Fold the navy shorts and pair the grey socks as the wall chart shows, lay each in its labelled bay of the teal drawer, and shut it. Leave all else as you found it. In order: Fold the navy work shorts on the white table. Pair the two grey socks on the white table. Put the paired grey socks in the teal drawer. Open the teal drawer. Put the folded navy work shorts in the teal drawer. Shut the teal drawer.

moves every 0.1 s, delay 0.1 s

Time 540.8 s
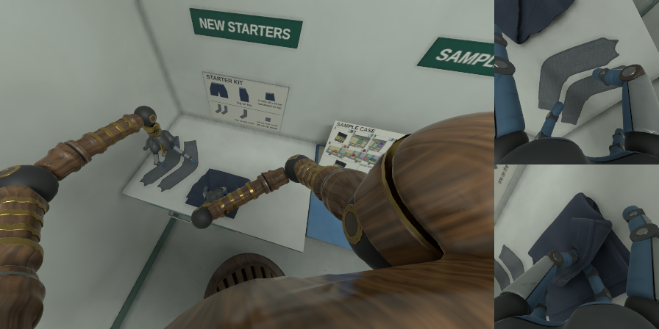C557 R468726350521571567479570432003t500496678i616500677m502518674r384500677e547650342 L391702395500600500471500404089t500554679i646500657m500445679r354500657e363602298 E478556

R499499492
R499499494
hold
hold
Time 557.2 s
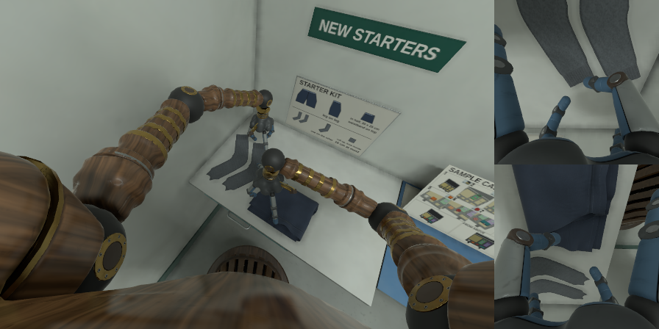C559 R518705336501600500403501478090t500445679i646500658m500555679r354500658e609651288 L515715429500600500402500479044t500531679i646500658m500468679r354500658e448597362 E510558

Le515488501
Le516490501
Le516491500
hold
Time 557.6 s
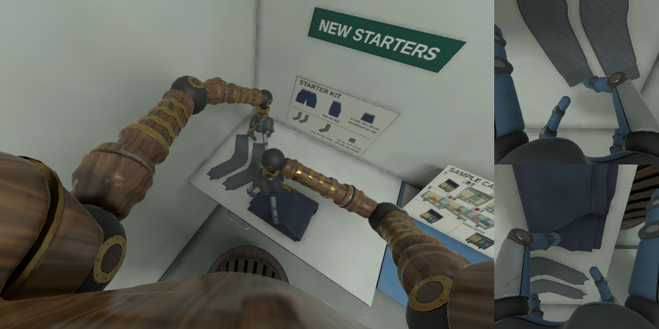C559 R518705336501600500403501478090t500445679i646500658m500555679r354500658e609651288 L515715429500600500402500479044t500531679i646500658m500468679r354500658e453590363 E510558

hold
hold
hold
R498500501500502500500t500503500m500497500e499496505 L498500498500501500500
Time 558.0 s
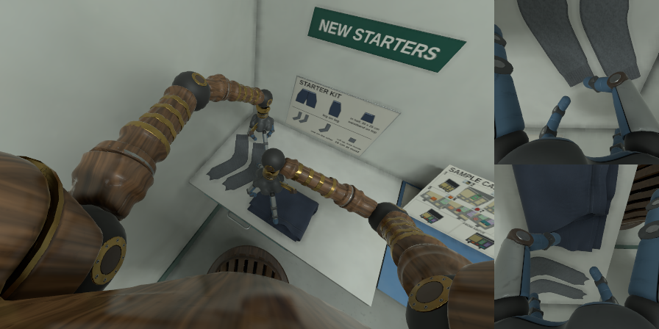C559 R518705336501600500403501478090t500445679i646500658m500555679r354500658e609651288 L515715429500600500402500479044t500531679i646500658m500468679r354500658e454588363 E510558

R495500502500503500500t500508500m500491500e499493510 L497500499
R492500504500505500500t500511500m500488500e496493513 L496500499500502500500
R490500506500507500500t500511500m500488500e493496513 L495501499500503500500e498511498
R487500508500509500500t500511500m500488500e488500510 L493501500500504500500e495514498
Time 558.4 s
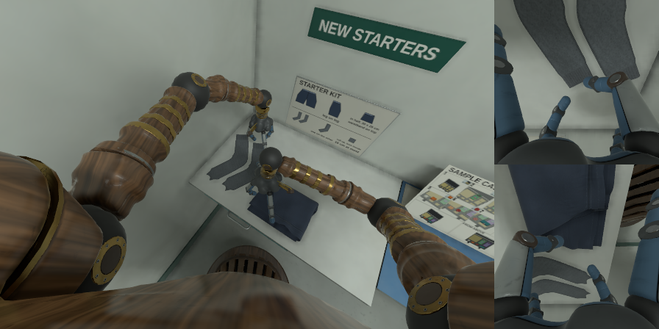C559 R516705337501600500401501484071t500455679i646500658m500545679r354500658e608649291 L514715429500600500402500482044t500531679i646500658m500468679r354500658e454588363 E510558

R485501509500510500500t500511500m500488500 L492502501500504500500e496514497
R484502510501510500500t500503499i499500500m500494498r501500501 L492502500500504500500e497511497
R484502510501510500500t500513495i497500503m500481492r504500504 L493502499500505500500e497510497
R484502510500511500500t500503500i501500499m500498500r500500499 L493501500501505500500
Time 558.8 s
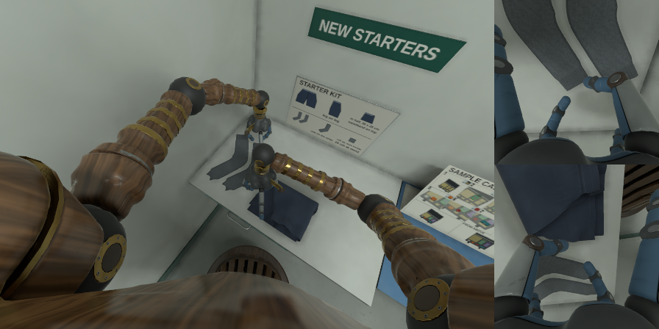C559 R510706341501600500400501497049t500465678i645500658m500534678r354500658e602650295 L512717429500600500401500487044t500531679i646500658m500468679r354500658e450592363 E510558

R485502510500511501500t500507498i498500502m500490497r501500501 L492502500500504500500
R485502510501510501500t500496503i501500499m500506504r497500497 L493502500500504500500
R484503510501510500500t500502499i501500499m500497499r497500497 L493502500500504500500
R484504509501511500500t500497502i503500497m500506503r496500496 L493502500500505500500
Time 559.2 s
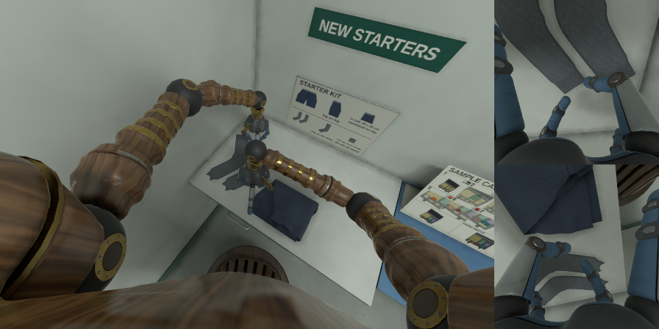C559 R503707346500600499401500514034t500472677i643500660m500525676r357500661e594652297 L508718430500600500400500494044t500531679i646500658m500468679r354500658e448593363 E510558

R484503509501511500500r495500496 L493502500500505500500
R484503510501510500500 L493501500501504500500
R484504510500510500500i504500496r497500497 L493501500501504500500
R484504510500511501500 L493501500500504500500
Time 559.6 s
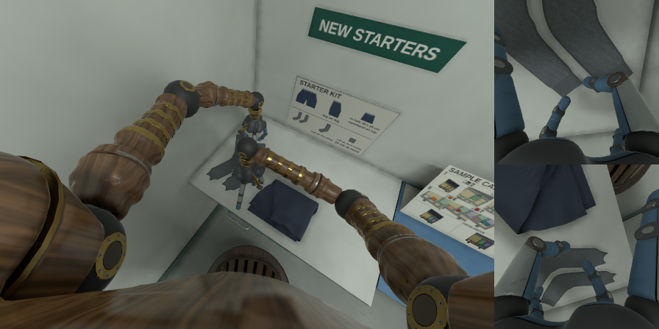C559 R495709352501600499405501532043t500469679i643500660m500531679r354500658e585653300 L505719431500600500400500502044t500531679i646500658m500468679r354500658e446594363 E510558

R484503510501511501500 L493502500500504500500
R484503510501510500500 L493502500500505500500
R484504510501510500500 L493502500500505500500
R484504510501510501500 L493501500500504500500
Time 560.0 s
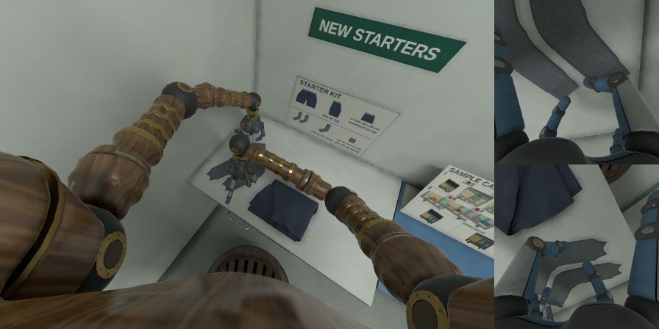C559 R489711356501600499411501545043t500469679i643500660m500531679r354500657e577653303 L502721431500600500400500509044t500531679i646500658m500468679r354500658e444596363 E510558

R484504510501510501500 L493501500500504500500
R484504510501509500500 L493502500500505500500
R483505510501508500500e484493511 L493502499500505500500
R483505510501507501500 L493502499501504500500
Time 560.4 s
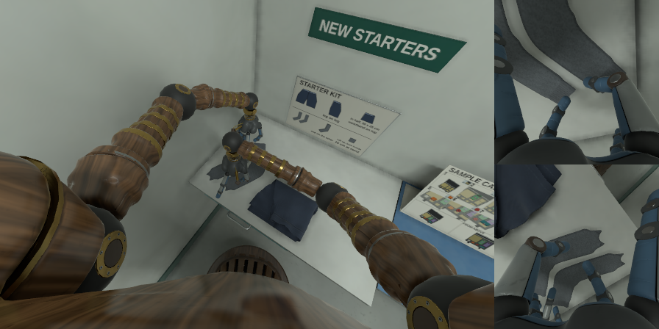C559 R481713362501600499420501560043t500469679i643500660m500531679r354500657e569652306 L499722432500600499401500517044t500531679i646500658m500468679r354500658e442597362 E510558

R484505510501507501500 L494502500501504500500
R484506510500507500500 L494501500500504500500e506505499
R483506510500508500500 L493501500500504501500
R483506509501508501500 L494501500500505500500
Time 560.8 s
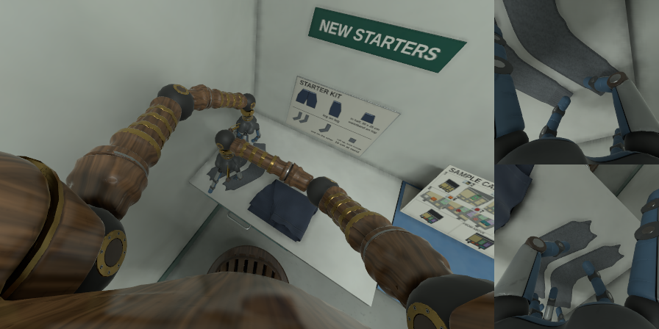C559 R473716367501600499427501569043t500469679i643500660m500531679r354500657e561649310 L496723433500600500403500523044t500531679i646500658m500468679r354500658e441597362 E510558

R483507509501507501500 L494502499500505500500
R483507510501507501500 L493502500500504500500
R483507510501507500500 L493501500500504500500
R482508509501507500500 L493501500501504500500
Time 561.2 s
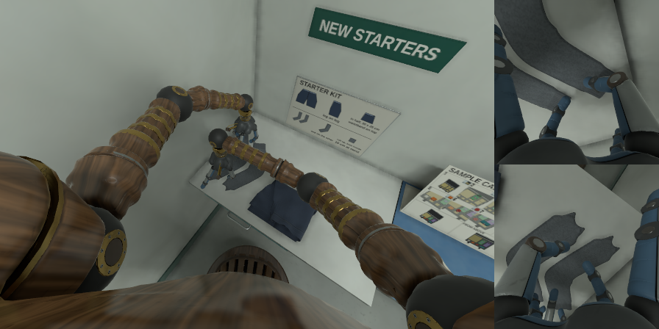C559 R465720372500600499436501577043t500469679i643500660m500531679r354500657e552646313 L493725433500600499405501530044t500531679i646500658m500468679r354500658e440598362 E510558

R482508509501507501500 L494501500501505500500
R483508510501508501500 L494502500500505500500
R483508509501508500500 L494501500500504501500
R485507508501506500500 L495501499500503501500
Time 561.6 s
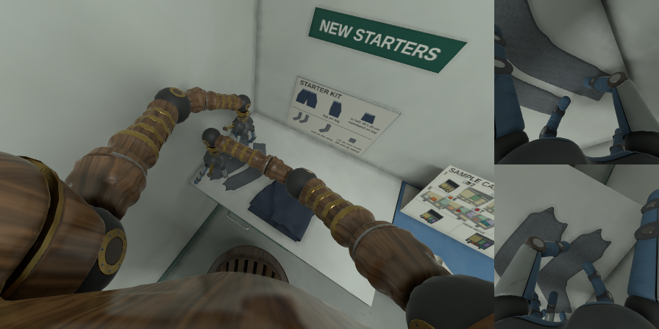C559 R458724376500600499444501583043t500469679i643500660m500531679r354500657e542642315 L490726434501600500407501536044t500531679i646500658m500468679r354500658e438599362 E510558

R488506507501505501500 L496501499500503500500
R491504504501504501500 L497501499500503500500
R494502502 L498500498
R498500501501501500500 L499499498
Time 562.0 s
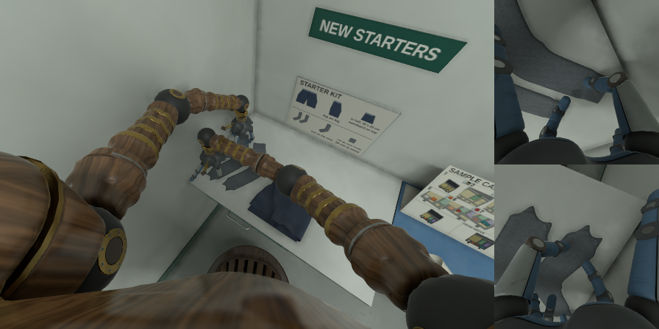C559 R452727379500600499451501587043t500469679i643500660m500531679r354500657e533639316 L488727434500600499409500541044t500531679i646500658m500468679r354500658e438601361 E510558

hold
hold
L501498498
hold
hold
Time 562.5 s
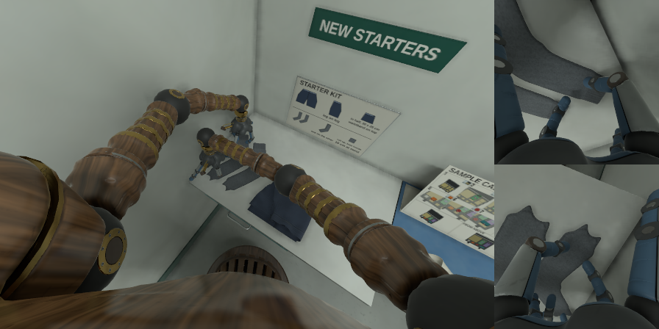C559 R451727380500600500452500588043t500469679i643500660m500531679r354500657e532638316 L488727434500600499409500541044t500531679i646500658m500468679r354500658e437601361 E510558

hold
L501498498
hold
L501498498
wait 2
R501500498 L501500498
R502501498 L501501498
R502503498 L501503498
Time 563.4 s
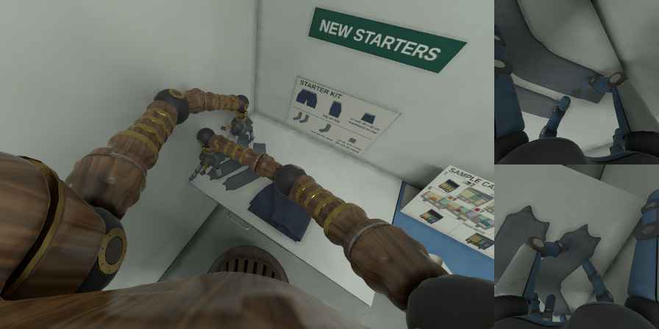C559 R451727380500600500452500588043t500469679i643500660m500531679r354500657e532638316 L488727434500600499409500541044t500531679i646500658m500468679r354500658e437601361 E510558

R502505499 L501504498
R501506498500500501500 L501506498501500500500
R501507498 L501507498
R502506498 L501506497
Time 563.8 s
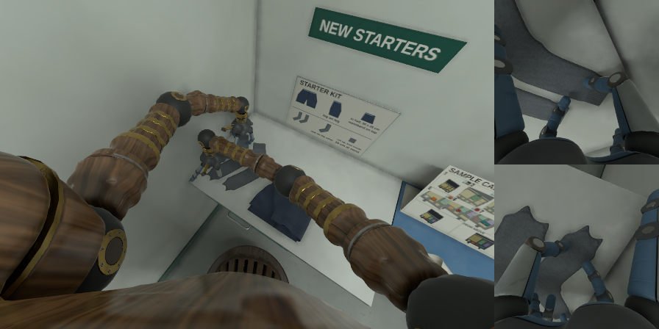C559 R451730380500600500452500588043t500469679i643500660m500531679r354500657e532639316 L488730434500600500409500541044t500531679i646500658m500468679r354500658e438603360 E510558

R502505498 L502505497
R501503499500500500500 L502503498
R501502499 L501502498
hold
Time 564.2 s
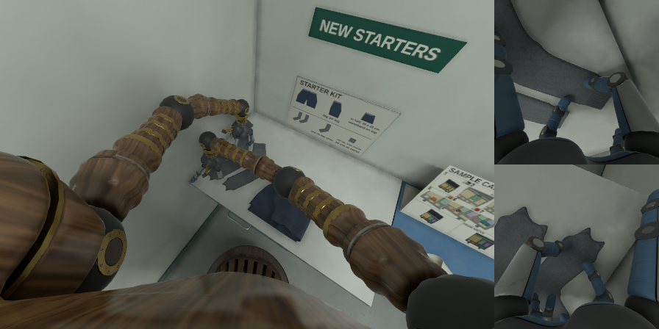C559 R451733379500600500452500588043t500469679i643500660m500531679r354500657e531639315 L488733434500600500409500541044t500531679i646500658m500468679r354500658e440605360 E510558

hold
Rm500501500
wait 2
R501501498 L501499499
R501502498 L501500499
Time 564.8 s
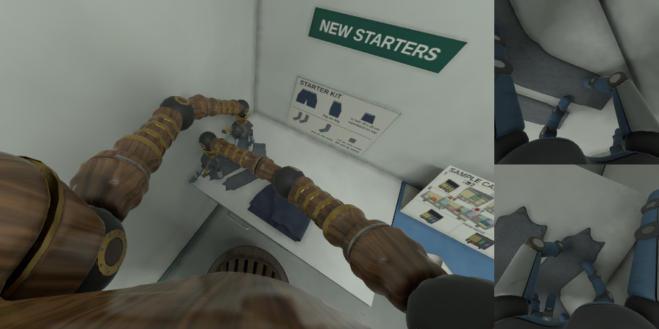C559 R452733380500600500452500588043t500469679i643500660m500532679r354500657e531639315 L488733434500600500409500541044t500531679i646500658m500468679r354500658e440606359 E510558

R501502498 L501500498
R501503498 L500500498
Rt500499501 L500501498
Rm501501501
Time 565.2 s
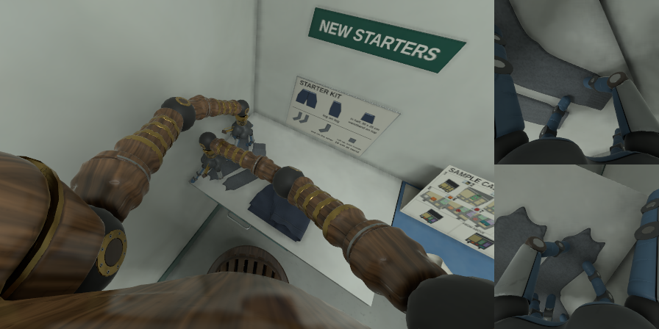C559 R451734380500600500452500588043t500469678i643500660m500531678r354500657e531639315 L488734434500600500409500541043t500531678i646500658m500469679r354500658e440606360 E510558

L500501498t500501501m499499500
R501502499 L500502498
hold
Rt500498500m501501501
L501501498
Rm501501502
Rt500499501m501502502
Rt500499501 Lt500502501
hold
Rm501503502 Lm499500501
